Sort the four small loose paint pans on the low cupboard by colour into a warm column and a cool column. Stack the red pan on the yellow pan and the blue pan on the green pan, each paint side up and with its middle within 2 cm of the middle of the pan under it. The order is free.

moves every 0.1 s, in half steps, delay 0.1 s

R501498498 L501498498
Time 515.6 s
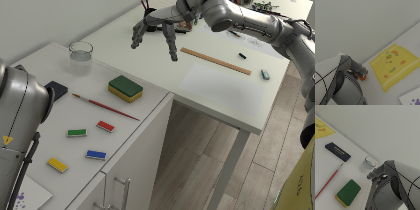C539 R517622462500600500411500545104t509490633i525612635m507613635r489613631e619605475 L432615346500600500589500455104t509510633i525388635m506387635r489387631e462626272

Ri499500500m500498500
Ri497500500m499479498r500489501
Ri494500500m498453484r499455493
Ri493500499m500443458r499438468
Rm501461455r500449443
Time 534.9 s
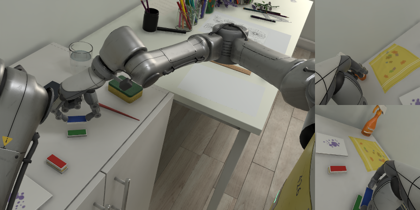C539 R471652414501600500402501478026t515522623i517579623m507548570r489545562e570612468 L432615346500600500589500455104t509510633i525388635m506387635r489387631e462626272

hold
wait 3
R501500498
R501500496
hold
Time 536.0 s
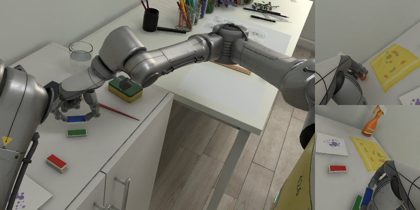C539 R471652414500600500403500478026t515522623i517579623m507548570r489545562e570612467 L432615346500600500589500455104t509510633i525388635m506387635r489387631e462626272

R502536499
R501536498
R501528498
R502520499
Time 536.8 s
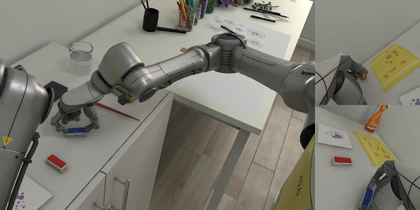C539 R471662413500600500403500478026t515522623i517579623m507548570r489545562e571618466 L432615346500600500589500455104t509510633i525388635m506387635r489387631e462626272

Rt500502499i500498499
Rt500501500i500500501
Rt500499500i500501500
hold
Rt500498500i500502500
Ri500502500
Rt500498500i500502500
hold
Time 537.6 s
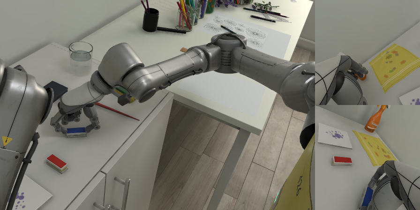C539 R471663413500600500403500478029t515520622i517582623m507548570r489545562e571619466 L432615346500600500589500455104t509510633i525388635m506387635r489387631e462626272

hold
Rm500500502r500499502
Rm500499506r500499505
Rm500499507r500499506
Rm500500506r500499506
R502492501m500500504r500500504
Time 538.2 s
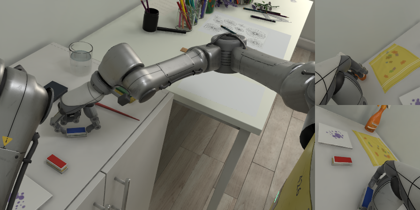C539 R471663413500600500403500478030t514518622i517583623m507547576r489544567e571619466 L432615346500600500589500455104t509510633i525388635m506387635r489387631e462626272

R502484501r500500503
R502466499
R505448497m500500501
R514428494
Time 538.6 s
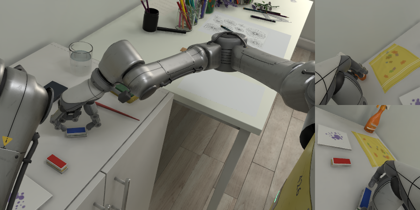C539 R471659414500600500403500478030t514518622i517583623m507547579r489543571e571617467 L432615346500600500589500455104t509510633i525388635m506387635r489387631e462626272

R530414490
R548414487
R559426484e524448518
R556446486
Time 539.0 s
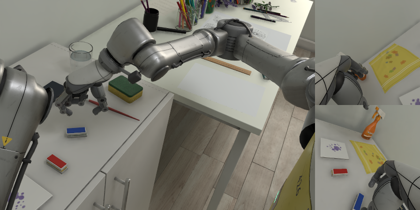C539 R477643412499600500403500478030t514518622i517583623m507547580r489543571e573608470 L432615346500600500589500455104t509510633i525388635m506387635r489387631e462626272

R541464489
R525480495
hold
hold
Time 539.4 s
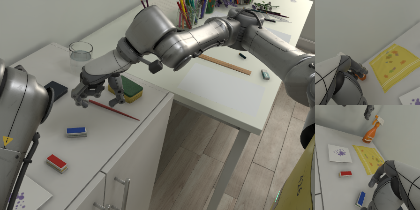C539 R485635410500600500403500478030t514518622i517583623m507547580r489543571e577601472 L432615346500600500589500455104t509510633i525388635m506387635r489387631e462626272

hold
R503498497
hold
hold
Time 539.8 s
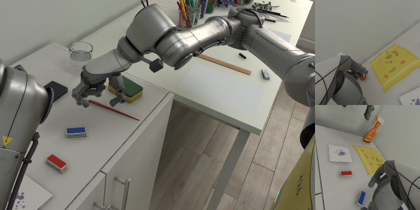C539 R486635410500600500403500478030t514518622i517583623m507547580r489543571e577601472 L432615346500600500589500455104t509510633i525388635m506387635r489387631e462626272

hold
hold
hold
hold
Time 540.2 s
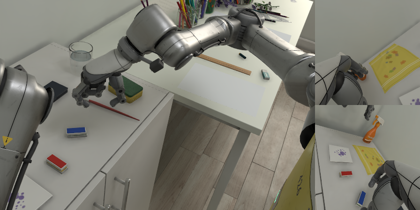C539 R486635410500600500403500478030t514518622i517583623m507547580r489543571e577601472 L432615346500600500589500455104t509510633i525388635m506387635r489387631e462626272

hold
hold
hold
hold
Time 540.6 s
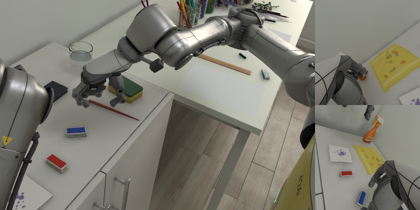C539 R486635410500600500403500478030t514518622i517583623m507547580r489543571e577601472 L432615346500600500589500455104t509510633i525388635m506387635r489387631e462626272

done
